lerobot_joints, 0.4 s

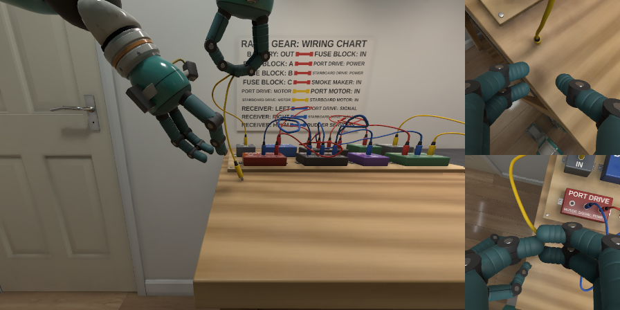R joints 146 53 -92 104 101 -72 157, 518 -4 209, 39 14 -91, 27 -96 -3, 0, tips 0 -8 129, 12 3 130, -12 3 130. L joints 120 74 -91 129 -95 40 -41, 454 38 76, 25 -55 -80, -66 -70 27, 26, tips 0 22 146, 12 -21 146, -12 -21 146. Torso joints 395. Base. Head 0 13. Camera 190 0 124, 98 0 -22, 0 -100 0
{"right_j1.pos": 145.7, "right_j2.pos": 53.1, "right_j3.pos": -92.0, "right_j4.pos": 104.0, "right_j5.pos": 100.6, "right_j6.pos": -72.0, "right_j7.pos": 156.6, "right_grip.pos": 0, "right_thumb_x.pos": 0.0, "right_thumb_y.pos": -7.5, "right_thumb_z.pos": 129.3, "right_index_x.pos": 11.5, "right_index_y.pos": 2.9, "right_index_z.pos": 129.9, "right_middle_x.pos": -11.5, "right_middle_y.pos": 3.2, "right_middle_z.pos": 130.4, "left_j1.pos": 120.3, "left_j2.pos": 73.7, "left_j3.pos": -91.0, "left_j4.pos": 129.4, "left_j5.pos": -95.2, "left_j6.pos": 40.2, "left_j7.pos": -41.5, "left_grip.pos": 20, "left_thumb_x.pos": 0.0, "left_thumb_y.pos": 22.1, "left_thumb_z.pos": 145.7, "left_index_x.pos": 11.5, "left_index_y.pos": -21.1, "left_index_z.pos": 146.5, "left_middle_x.pos": -11.5, "left_middle_y.pos": -20.6, "left_middle_z.pos": 146.4, "t1.pos": 395.2, "forward.pos": 0.0, "left.pos": 0.0, "turn_left.pos": 0.0, "pan.pos": 0.0, "tilt.pos": 12.5}

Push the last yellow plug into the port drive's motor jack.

{"right_j1.pos": 145.7, "right_j2.pos": 53.2, "right_j3.pos": -91.9, "right_j4.pos": 104.1, "right_j5.pos": 100.6, "right_j6.pos": -72.0, "right_j7.pos": 156.6, "right_grip.pos": 0, "right_thumb_x.pos": 0.0, "right_thumb_y.pos": -3.5, "right_thumb_z.pos": 126.7, "right_index_x.pos": 11.5, "right_index_y.pos": 0.6, "right_index_z.pos": 128.7, "right_middle_x.pos": -11.5, "right_middle_y.pos": -0.6, "right_middle_z.pos": 128.9, "left_j1.pos": 115.6, "left_j2.pos": 70.6, "left_j3.pos": -91.3, "left_j4.pos": 121.3, "left_j5.pos": -82.2, "left_j6.pos": 33.9, "left_j7.pos": -63.4, "left_grip.pos": 20, "left_thumb_x.pos": 0.0, "left_thumb_y.pos": 21.8, "left_thumb_z.pos": 145.6, "left_index_x.pos": 11.5, "left_index_y.pos": -21.2, "left_index_z.pos": 146.4, "left_middle_x.pos": -11.5, "left_middle_y.pos": -20.7, "left_middle_z.pos": 146.4, "t1.pos": 395.2, "forward.pos": 0.0, "left.pos": -0.1, "turn_left.pos": 0.0, "pan.pos": 0.0, "tilt.pos": 12.5}
